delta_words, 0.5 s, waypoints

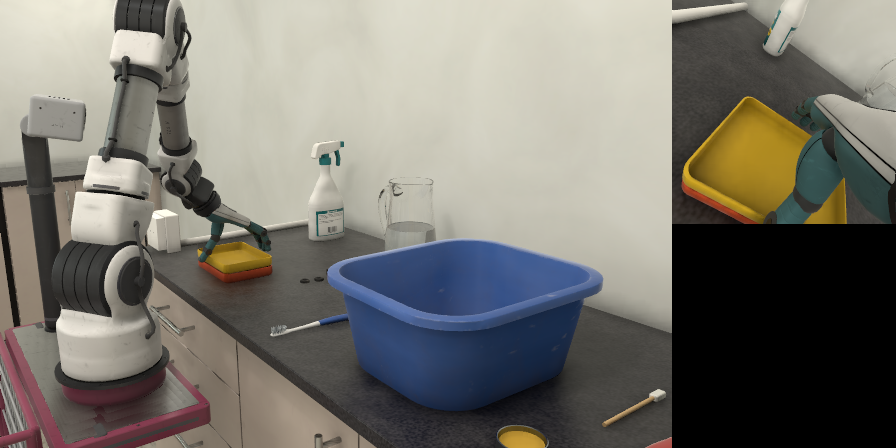R -246 409 1430, 1 100 5, 83 -3 55, 96, tips 15 -30 112, 21 123 113, 4 123 114, -13 123 111. Camera 445, 0 23 97, 100 2 0

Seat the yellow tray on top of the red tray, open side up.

R left 4 up 78 near 3t500501500i500500500m500501500r500500500
